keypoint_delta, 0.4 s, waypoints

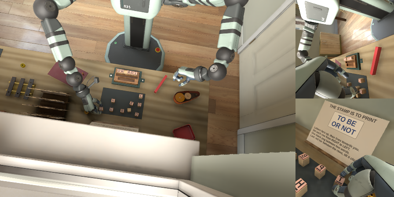R -157 997 244, 53 85 -3, -1 -3 -100, 12, tips 13 22 104, 13 57 105, 5 36 62, -8 34 55. L 210 855 344, -35 88 -34, 70 0 -72, 13, tips 12 -21 104, 13 -58 105, 6 -36 62, -9 -34 55. Base. Camera 1026, 8 95 29, 100 -8 0

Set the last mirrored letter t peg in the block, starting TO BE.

R500500500500500494500500505t500503500i500497500m500500500r500500500 L500500499497500504504500498t500500500i500500500m500500500r500500500 B500500500
